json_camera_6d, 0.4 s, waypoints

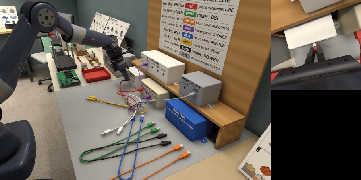R -48 -68 1034, 35 72 59, 44 43 -79, 13. Base. Camera 486, 1 -88 -48
{"arm": {"position": [-0.048, -0.068, 1.034], "rotation": [0.826, -0.538, 0.167, 0.440, 0.432, -0.787], "gripper": 0.013}, "base": [0.000, 0.000, 0.000]}

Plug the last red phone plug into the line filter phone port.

{"arm": {"position": [-0.038, -0.072, 1.039], "rotation": [0.824, -0.543, 0.163, 0.441, 0.432, -0.787], "gripper": 0.007}, "base": [0.000, 0.000, 0.000]}
